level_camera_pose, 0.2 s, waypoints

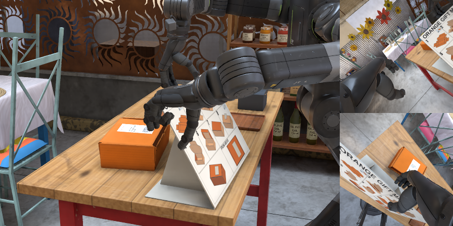R 46 313 1295, 55 83 -8, -80 56 22, 58, tips 15 10 124, 21 84 125, 4 83 125, -13 84 122, -28 86 109. L -3 311 885, -27 94 21, 75 34 -57, 60, tips 15 -9 124, 24 -84 126, 6 -84 126, -10 -41 66, -22 -39 60. Base. Camera 574, 0 29 96, 100 0 0
R511578574555583492420556522058t500500500i500500500m500500500r500500500l500500500 L499578471473594521575534443060t500500500i500500500m500500500r500500500l500500500 B500500500

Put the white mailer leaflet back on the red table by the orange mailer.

R508571576i500499500 L499578471473594521574534443060l500500499
